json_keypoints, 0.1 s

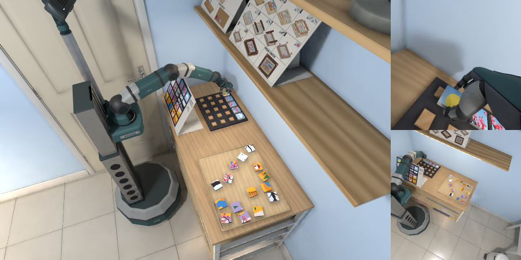R 803 158 61, -4 19 -98, 99 -8 -5, 30, tips 15 15 124, 15 76 125, 6 44 67. Base. Camera 162 -1058 1227, 19 62 -76, 93 -36 -6
{"arm": {"points": [807.7, 135.6, 178.4, 778.3, 160.5, 62.0, 828.0, 156.3, 59.3], "thumb": [15.0, 15.1, 124.1], "index": [15.4, 76.2, 125.3], "middle": [6.4, 43.8, 66.9]}, "base": [0.0, 0.0, 0.000]}

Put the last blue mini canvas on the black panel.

{"arm": {"points": [820.9, 161.1, 166.8, 798.2, 183.9, 49.9, 833.2, 182.2, 48.0], "thumb": [15.1, 19.4, 123.6], "index": [15.3, 71.0, 124.4], "middle": [6.4, 43.8, 66.7]}, "base": [0.1, 0.0, 0.000]}
